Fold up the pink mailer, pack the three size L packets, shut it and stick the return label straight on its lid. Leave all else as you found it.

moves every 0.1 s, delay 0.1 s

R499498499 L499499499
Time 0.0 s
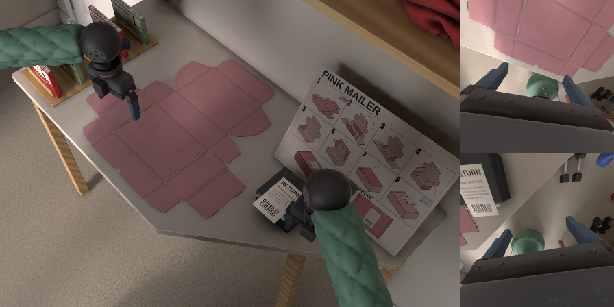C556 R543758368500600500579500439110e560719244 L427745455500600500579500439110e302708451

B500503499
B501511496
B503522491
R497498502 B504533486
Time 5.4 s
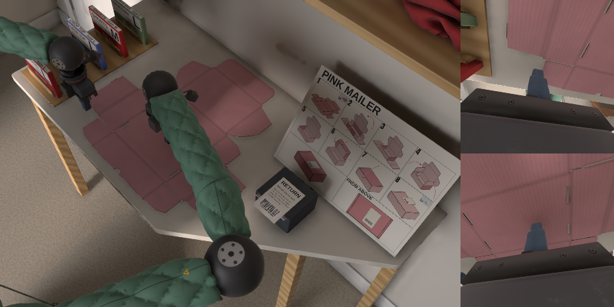C556 R455786458500600500568500427000e498725339 L392785486500600500568500427000e270726519

R498512500e499507505 L500512499
R498524501 L501524498
R499523501 L501526498
R500514499 L502520497
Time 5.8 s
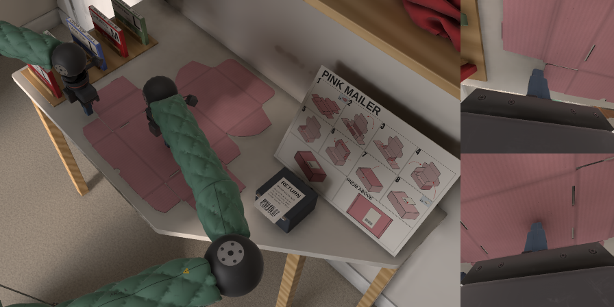C556 R454794458500600499568500427000e498728340 L393793486500600499568500427000e271729520

R499506498 L504510494e509503502
R499503498 L505502492e511500502
L504498494e511499501
L503496497500500499500
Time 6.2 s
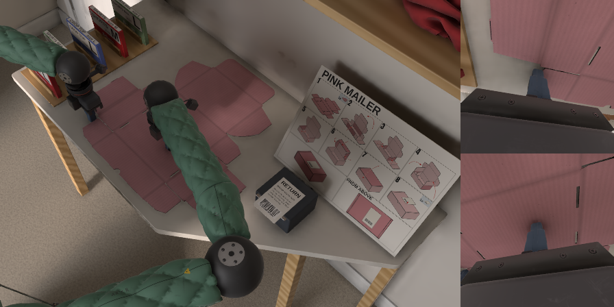C556 R454795458500600500568500427000e498729340 L394796484500600500568500427000e274729520

L503489498496500496500
R499503500 L504481496492500492500
L505477494488500488500
L507476491487500487500
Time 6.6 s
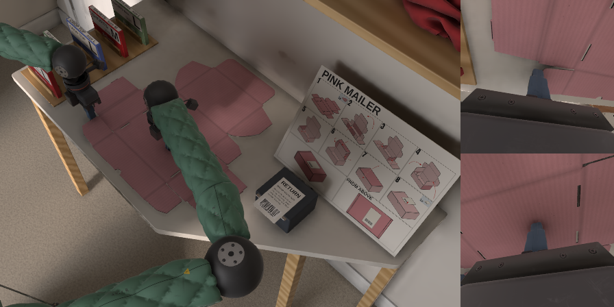C556 R454795458500600500568499427000e498729340 L395791484507599492568489427000e270729519

L511476488487500487500
L515477484488500489500
L519481480492500493500
L522486476498500498500e525494505
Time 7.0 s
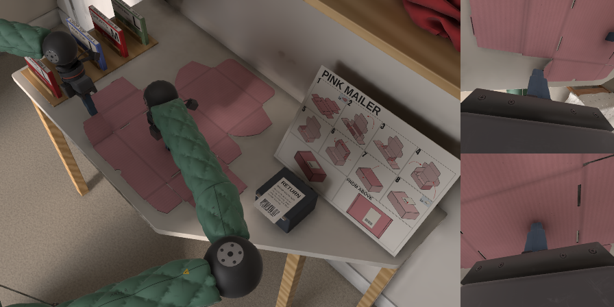C556 R454795458500600500568499427000e498729340 L399782479523594475564466431000e263731518

L525495472504500503500e544488506
L526504470508500507500
L525515473511500510500
L522517476512500511500
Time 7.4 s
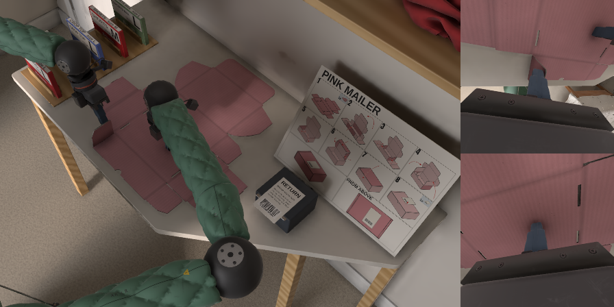C556 R454795458500600500568500427000e498729340 L411782467515597483567477429000e286725521

L515521481512500510500
L511523485511500509500
L506520491508500507500
L504516495505500504500e523500498
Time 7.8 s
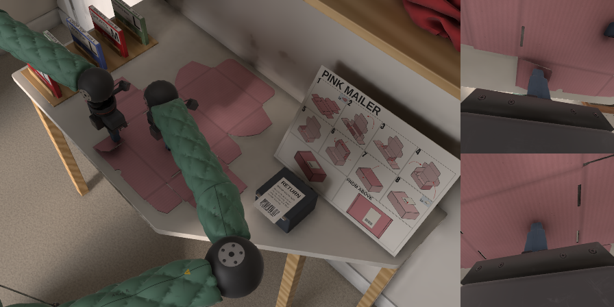C556 R454795458500600499568500427000e498729341 L416792461502600498569498427000e305724520

L501509498502500502500e512501499
L500500499
L498488501
L494475505
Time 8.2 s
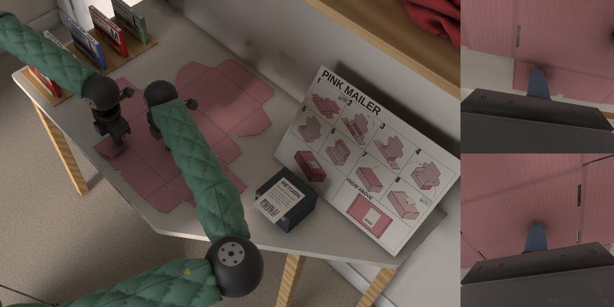C556 R454795458500600499568499427000e498729340 L417792461500600500569500427000e307722520

L487467513
L480469522
L477481535e465498501
L481494545e465502501
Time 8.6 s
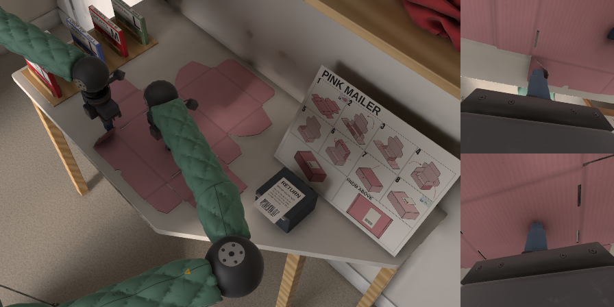C556 R454795458500600500568499427000e498729340 L409781470500600500569500427000e293719520

L493503549
L507508549
L519511548
L525511544e519507501
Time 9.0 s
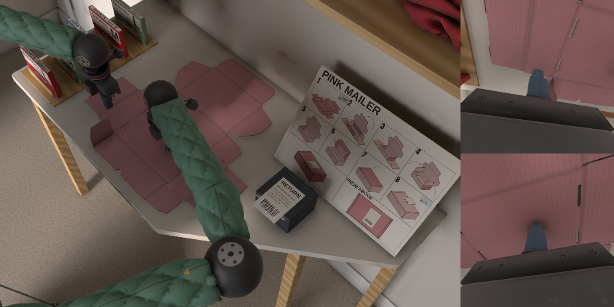C556 R454795458500600500568500427000e498729340 L411785492500600499568500427000e288722521

L528512543e523507501
L529512543e525508501
L528512542e528508500
L526512540e529507499
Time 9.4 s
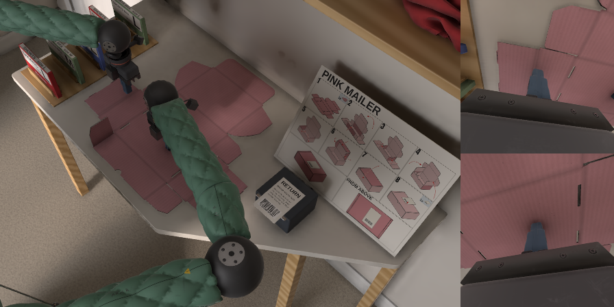C556 R454795458500600499568499427000e498729340 L422790511500600499569500427000e297724521

L519514526
L513514513
L510508499
L509501492
